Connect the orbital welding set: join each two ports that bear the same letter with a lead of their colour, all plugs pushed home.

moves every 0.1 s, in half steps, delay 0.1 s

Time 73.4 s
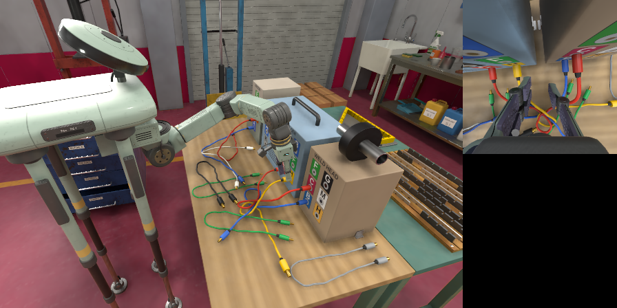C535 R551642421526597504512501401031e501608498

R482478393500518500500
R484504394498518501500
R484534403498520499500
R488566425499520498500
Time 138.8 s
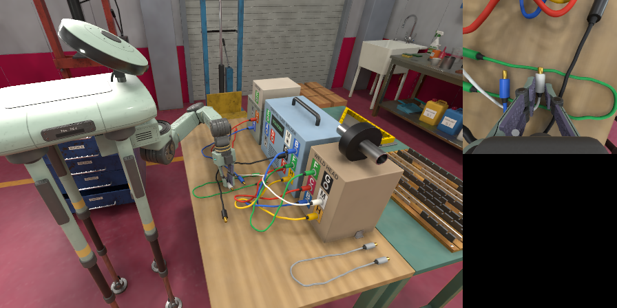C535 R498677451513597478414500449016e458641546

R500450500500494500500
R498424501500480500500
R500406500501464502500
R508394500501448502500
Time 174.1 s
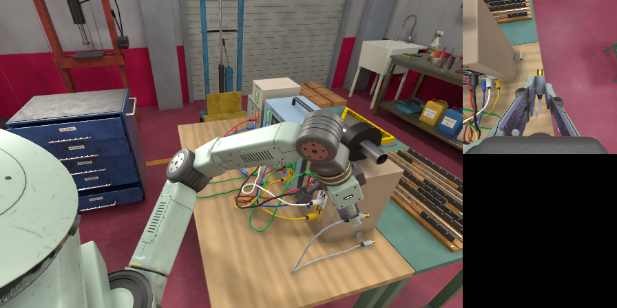C535 R564603341552585504507500400016e470603379

R421414474500520484500
R418416472498520484500
R415418469498520484500
R413420467498522484500
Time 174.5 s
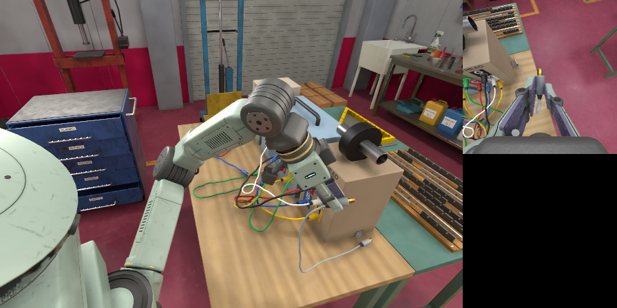C535 R547585336562578496493500400016e461602380

R410426466498522484500
R407430463496524485500
R407434463496526485500
R407434463494526485500
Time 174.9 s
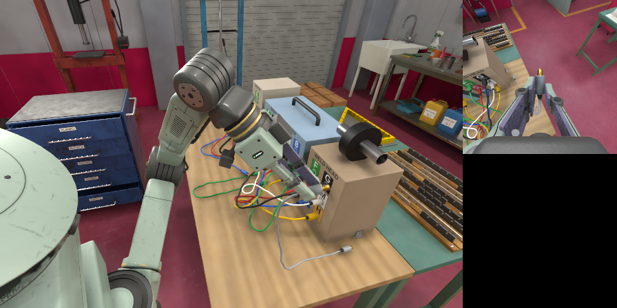C535 R528571328569570484477501403016e456602380

R414440465494522485500
R421446467494520487500
R439458475495516491500
R459470484496512493500
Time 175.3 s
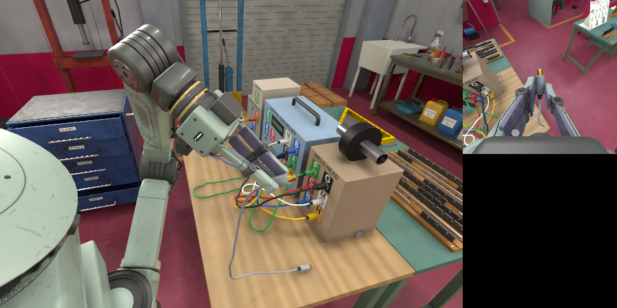C535 R512560321572563472464501407016e453600380

R479484491497508497500
hold
hold
hold
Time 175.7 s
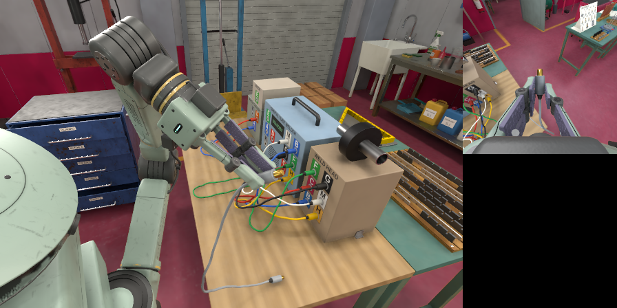C535 R509558320572562469461500408016e453600380

hold
hold
hold
hold
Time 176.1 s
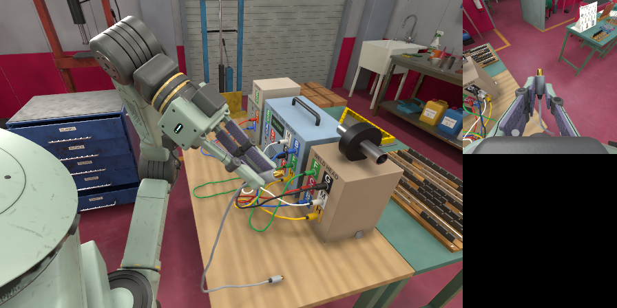C535 R509558320572562469461500408016e453600380

hold
B501502500
B502505500
B502508500
B503510500
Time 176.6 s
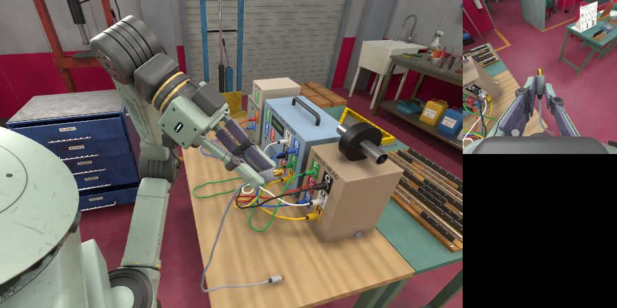C535 R509558322572562469461500408016e453600381

B504512500
B505514500
B505516500
B506518500
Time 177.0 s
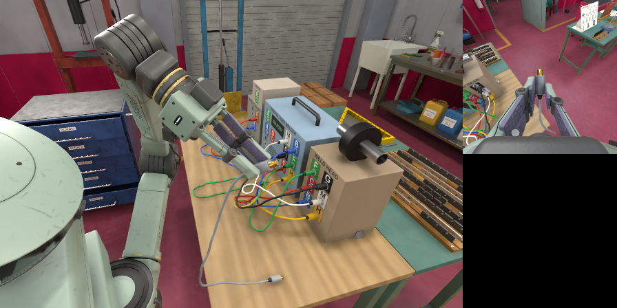C535 R508558328572562469461500408016e452600387

B507521500
B507523500
B508525500
B509527500
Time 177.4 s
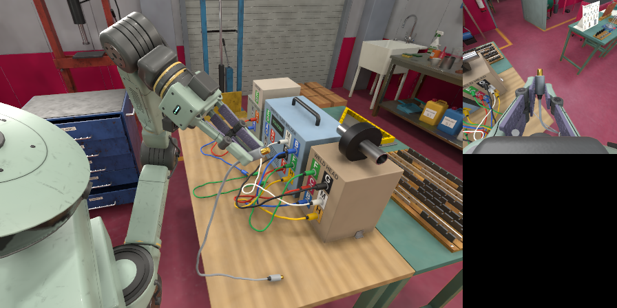C535 R505558337572562469461500408016e449600397

B509529500
B510531500
B510533500
B511534500
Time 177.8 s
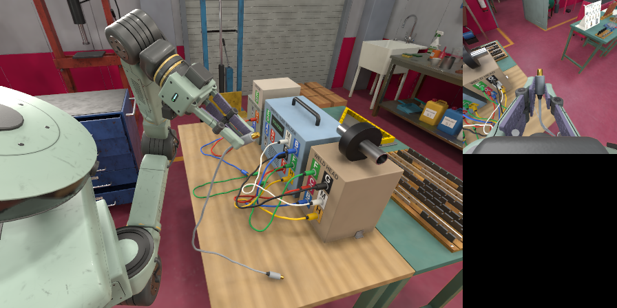C535 R502558350572562469461500408016e446600410

B512536500
B512537500
B513539500
B513541500
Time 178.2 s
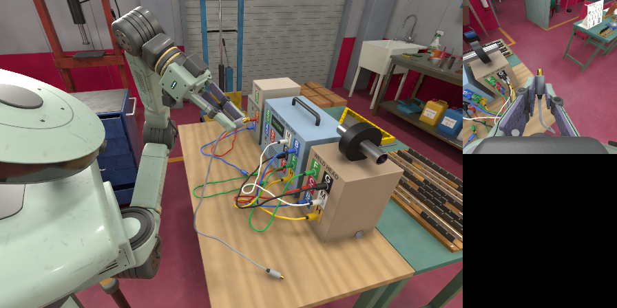C535 R499558366572562469461500408016e443600426

B513541500
B514543500
B514544500
B515545500
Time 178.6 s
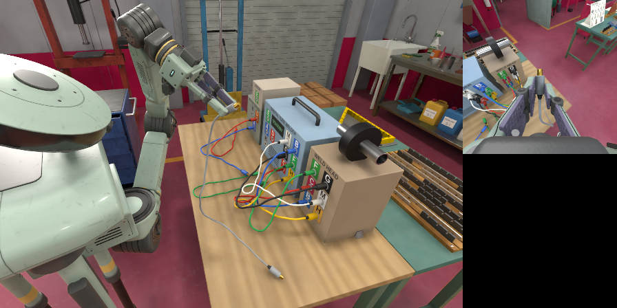C535 R495558384572562469461500408016e439600444

B515546500
B515547500
B515548500
B515547500
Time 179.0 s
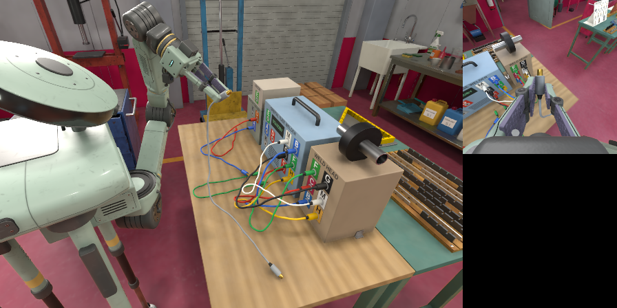C535 R490558404572562469461500408016e434600464

B516549500
B516549500
B516549500
B516549500
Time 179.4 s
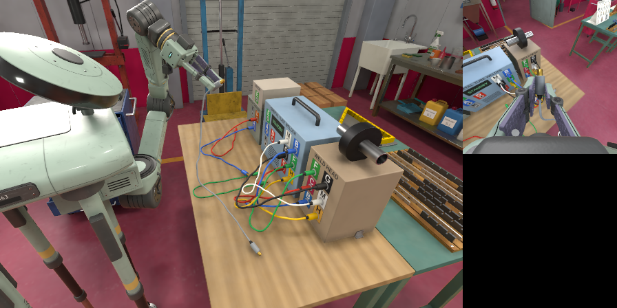C535 R486558425572562469461500408016e430600484

B516548500
B515548500
B515547500
B515547500
